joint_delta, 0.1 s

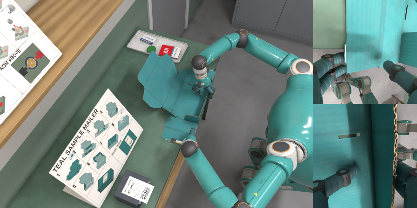R joints 122 48 -72 88 -72 99 70, 500 -53 19, -22 1 -98, -98 0 22, 28, tips 0 -17 141, 12 28 145, -12 29 145. L joints 98 103 -67 120 -57 51 -53, 479 230 10, 17 -56 -81, 3 -82 58, 60, tips 0 39 145, 12 -38 147, -12 -38 147. Torso joints 301. Base. Camera 338 827 1199, 26 -51 -82, -91 -41 -4

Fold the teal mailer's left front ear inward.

R495497497494498499497499t500494503i500496500m500495500 L503493502503490499516501t500500500i500500500m500500500 B500500500
